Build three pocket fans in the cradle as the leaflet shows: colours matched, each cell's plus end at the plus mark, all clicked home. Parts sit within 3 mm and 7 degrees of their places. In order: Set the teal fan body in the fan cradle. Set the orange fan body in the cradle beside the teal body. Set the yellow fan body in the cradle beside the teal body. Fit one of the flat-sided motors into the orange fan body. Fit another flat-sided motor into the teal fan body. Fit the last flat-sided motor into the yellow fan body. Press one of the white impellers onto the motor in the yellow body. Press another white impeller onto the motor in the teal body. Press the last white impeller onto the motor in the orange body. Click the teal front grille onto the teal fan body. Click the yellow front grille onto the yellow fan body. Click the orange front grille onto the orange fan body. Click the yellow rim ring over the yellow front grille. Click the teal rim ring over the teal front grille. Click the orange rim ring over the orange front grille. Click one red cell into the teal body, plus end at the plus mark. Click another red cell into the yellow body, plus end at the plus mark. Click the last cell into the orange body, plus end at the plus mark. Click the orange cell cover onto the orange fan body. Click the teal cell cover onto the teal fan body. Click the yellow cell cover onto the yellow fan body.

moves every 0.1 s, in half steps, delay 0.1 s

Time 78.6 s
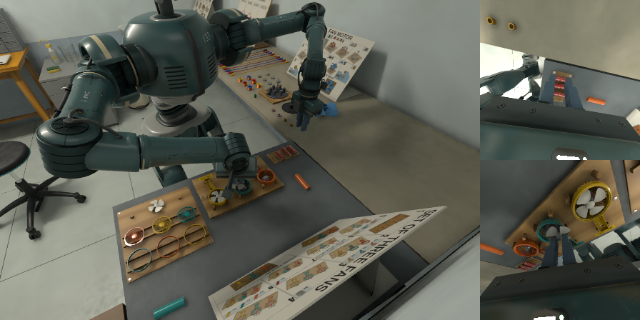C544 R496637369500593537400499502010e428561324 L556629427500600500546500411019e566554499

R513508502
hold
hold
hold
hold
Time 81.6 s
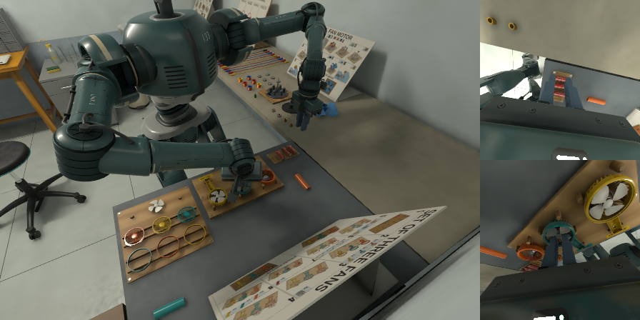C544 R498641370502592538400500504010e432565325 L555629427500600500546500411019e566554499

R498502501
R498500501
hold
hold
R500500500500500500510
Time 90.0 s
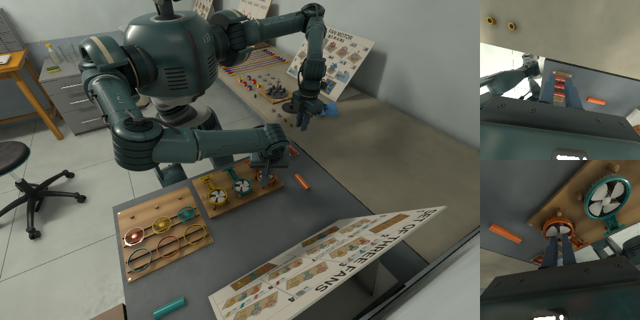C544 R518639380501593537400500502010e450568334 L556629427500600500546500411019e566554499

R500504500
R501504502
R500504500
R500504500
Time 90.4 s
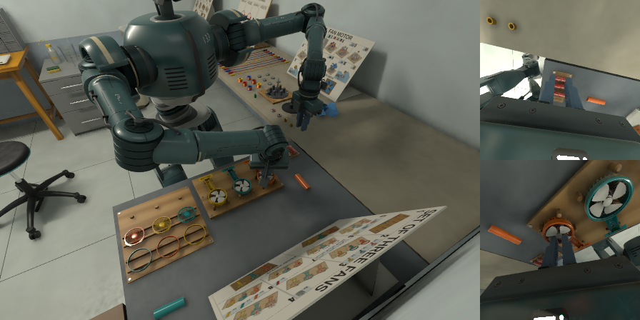C544 R518640380501593537400500502010e450569334 L556629427500600500546500411019e566554499

hold
R500502500
hold
R500500500
hold
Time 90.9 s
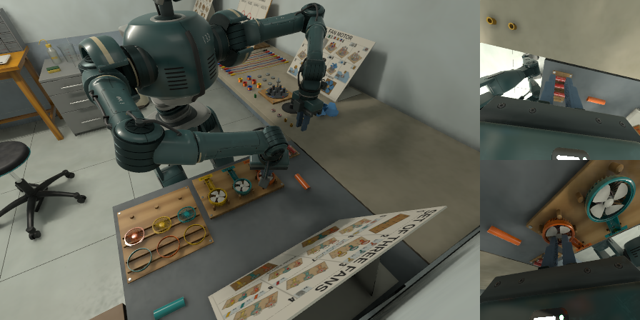C544 R518640380501593537400500502010e450569334 L556629427500600500546500411019e566554499

hold
R500504500
R500508500
R500512500
R500514500
R500516500
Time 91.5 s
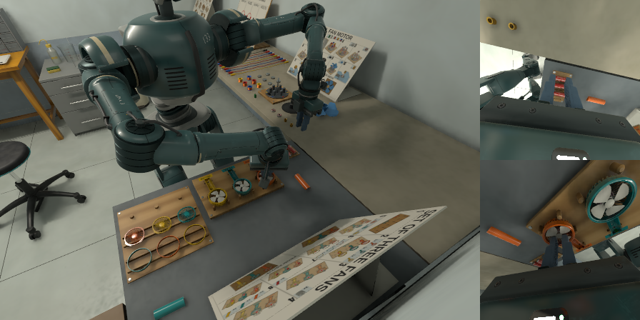C544 R518641380501593537400500502010e451570334 L555629427500600500546500411019e566554499

R500516500
hold
hold
R499510498
R499506498
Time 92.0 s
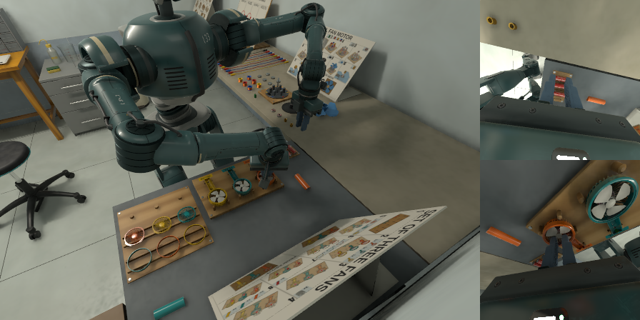C544 R518641380501593538400500502010e451570334 L555629427500600500546500411019e566554499

R499502498
R499500498
hold
hold
R500500500500500500510
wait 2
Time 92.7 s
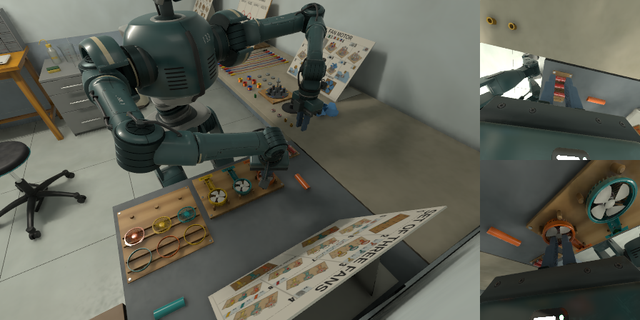C544 R518641380501593537400500502012e451570334 L556629427500600500546500411019e566554499

hold
hold
R500494500
R500488500
R500490500
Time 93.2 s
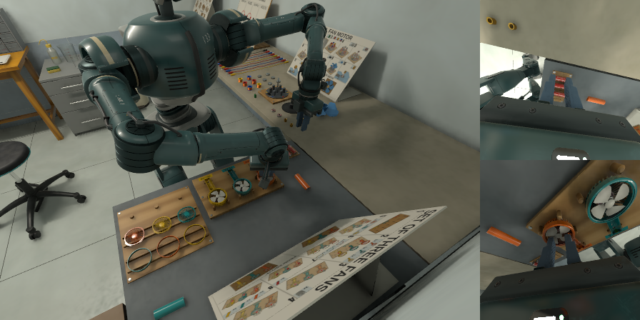C544 R518640380501593537400500502020e450569334 L556629427500600500546500411019e566554499

R500494500
hold
hold
hold
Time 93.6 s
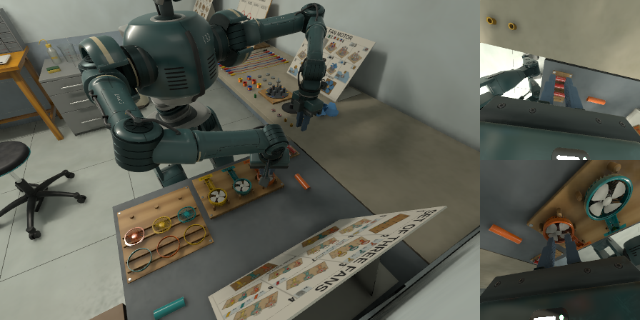C544 R518639380501593537400500502020e450569334 L556629427500600500546500411019e566554499

R480498490498508501540
R459496478494520500540e455474473
R440496465490530501540e440462465
R428498461488538502500
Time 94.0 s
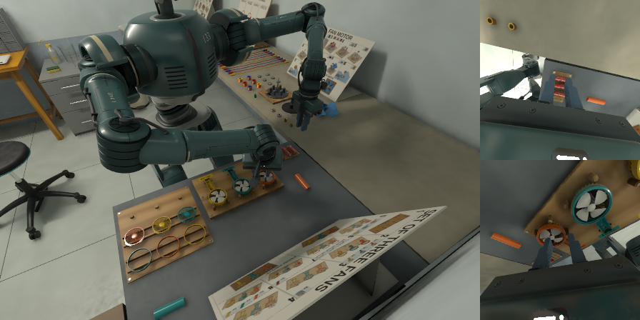C544 R510638376505594533401500516040e442564329 L555629427500600500546500411019e566554499

R418500456487542504500
R412498451487542506500
R410500450487540506500
R410500452488540508500
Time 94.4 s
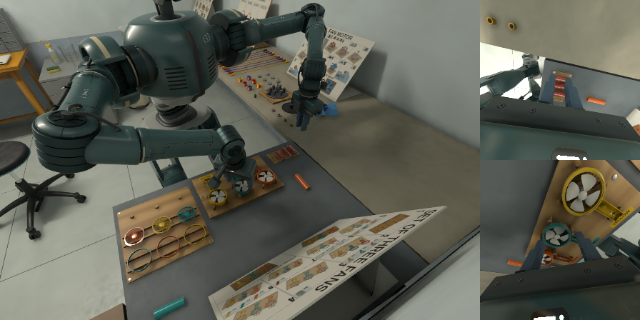C544 R494638366511597522410500543062e428559324 L555629427500600500546500411019e566554499

R408500452489542510500
R408502451489542510500e412482495
R408504451491542509500e412488502
R410504452491542511500e413494506
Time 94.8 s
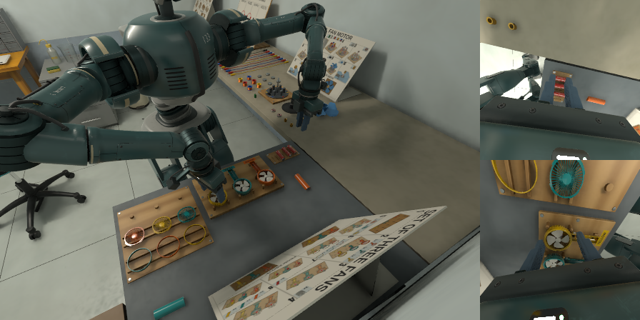C544 R474639356510599510427500569062e409554321 L556629427500600500546500411019e566554499

R421508459492542513500e431506508
R437514468492540513500e447522507
R457516478494532513500e470524504
R477516487496522508500e490512501
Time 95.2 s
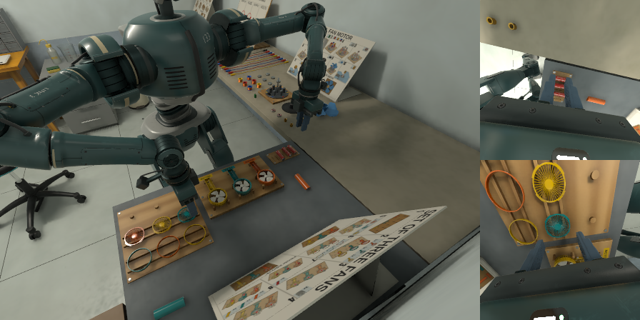C544 R458641348503600502452500588062e392556323 L556629427500600500546500411019e566554499

R491512492497512505500
R497506497499506503500
hold
hold
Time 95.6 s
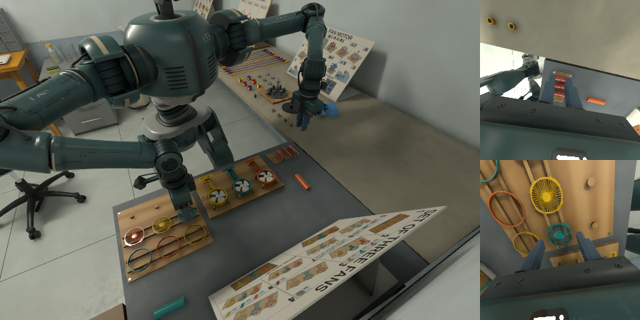C544 R456643346500600500460500592062e391558323 L556629427500600500546500411019e566554499

hold
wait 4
R500510500
R499518498500502500500
R499522498
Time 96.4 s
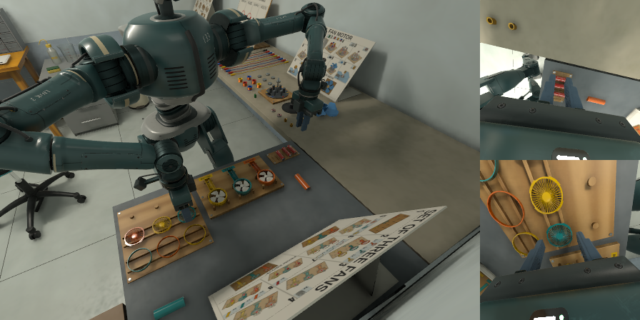C544 R456644346500600500460500592062e391558323 L556629427500600500546500411019e566554499

R500522500
R501518502
R500510500
R500506500
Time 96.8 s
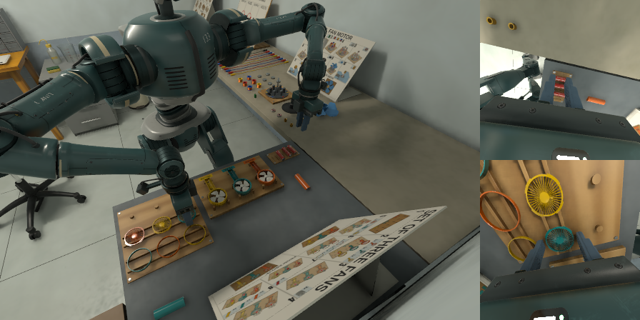C544 R456648346500600500461500592062e393560322 L556629427500600500546500411019e566554499

hold
hold
hold
R500500500500500500487
hold
